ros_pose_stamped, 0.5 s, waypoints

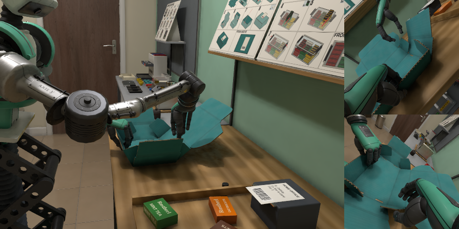R 568 -125 113, 0 -1 -100, 6 100 -1, 35, tips 15 22 124, 21 72 125, 4 72 125, -12 73 122, -27 75 109. L 397 -1 28, 25 -2 -97, -94 25 -25, 0, tips 15 -40 123, 20 -55 125, 3 -50 125, -13 -45 120, -28 -50 109. Base. Camera 313 -1041 459, 24 93 -28, 97 -24 3
right_pose: {position: {x: 0.5676, y: -0.1249, z: 0.1128}, orientation: {x: -0.029, y: -1.000, z: 0.003, w: 0.001}}
right_gripper: {position: 0.0352}
right_thumb: {thumb_x: 0.0148, thumb_y: 0.0217, thumb_z: 0.1242}
right_index: {index_x: 0.0211, index_y: 0.0718, index_z: 0.1253}
right_middle: {middle_x: 0.0041, middle_y: 0.0719, middle_z: 0.1252}
right_ring: {ring_x: -0.0124, ring_y: 0.0727, ring_z: 0.1217}
right_little: {little_x: -0.0273, little_y: 0.0746, little_z: 0.1091}
left_pose: {position: {x: 0.3970, y: -0.0013, z: 0.0280}, orientation: {x: -0.607, y: 0.785, z: -0.085, w: 0.093}}
left_gripper: {position: 0.0000}
left_thumb: {thumb_x: 0.0146, thumb_y: -0.0401, thumb_z: 0.1233}
left_index: {index_x: 0.0201, index_y: -0.0548, index_z: 0.1249}
left_middle: {middle_x: 0.0029, middle_y: -0.0502, middle_z: 0.1248}
left_ring: {ring_x: -0.0125, ring_y: -0.0454, ring_z: 0.1196}
left_little: {little_x: -0.0279, little_y: -0.0503, little_z: 0.1094}
base: {forward: 0.0000, left: 0.0000, turn_left: 0.000}

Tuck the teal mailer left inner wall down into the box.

right_pose: {position: {x: 0.5681, y: -0.1232, z: 0.0659}, orientation: {x: -0.029, y: -1.000, z: 0.002, w: 0.000}}
right_thumb: {thumb_x: 0.0156, thumb_y: 0.0224, thumb_z: 0.1242}
right_index: {index_x: 0.0210, index_y: 0.0719, index_z: 0.1252}
right_middle: {middle_x: 0.0042, middle_y: 0.0722, middle_z: 0.1251}
right_ring: {ring_x: -0.0125, ring_y: 0.0727, ring_z: 0.1217}
right_little: {little_x: -0.0272, little_y: 0.0744, little_z: 0.1090}
left_pose: {position: {x: 0.3992, y: -0.0006, z: 0.0226}, orientation: {x: -0.607, y: 0.785, z: -0.080, w: 0.090}}
left_thumb: {thumb_x: 0.0116, thumb_y: -0.0632, thumb_z: 0.1123}
left_index: {index_x: 0.0199, index_y: -0.0408, index_z: 0.1188}
left_middle: {middle_x: 0.0040, middle_y: -0.0442, middle_z: 0.1219}
left_ring: {ring_x: -0.0119, ring_y: -0.0446, ring_z: 0.1197}
left_little: {little_x: -0.0277, little_y: -0.0511, little_z: 0.1094}
base: {forward: 0.0000, left: 0.0002, turn_left: 0.000}
